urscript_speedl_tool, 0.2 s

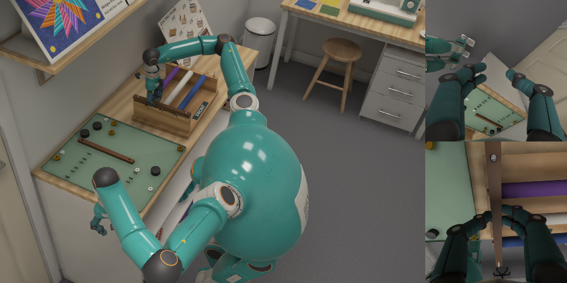R -147 1268 1518, 4 100 3, 37 -5 93, 12, tips 0 -14 145, 12 15 146, -12 15 146. L -207 1185 798, 1 100 0, -96 1 -26, 33, tips 0 26 145, 12 -25 146, -12 -25 146. Base. Camera 1403, 6 70 71, 100 -8 0

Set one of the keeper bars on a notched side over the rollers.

speedl(in_tool([0.002, -0.003, 0.047, 0.00, 0.00, 0.00]), a=5) # right
rq_move(254) # right
set_thumb([0.000, 0.000, 0.000]) # right
set_index([0.000, 0.000, 0.000]) # right
set_middle([0.000, 0.000, 0.000]) # right
speedl(in_tool([0.000, 0.000, 0.000, 0.00, 0.00, 0.00]), a=5) # left
rq_move(186) # left
set_thumb([0.000, 0.000, 0.000]) # left
set_index([0.000, 0.000, 0.000]) # left
set_middle([0.000, 0.000, 0.000]) # left
set_base([0.000, 0.000, 0.00])
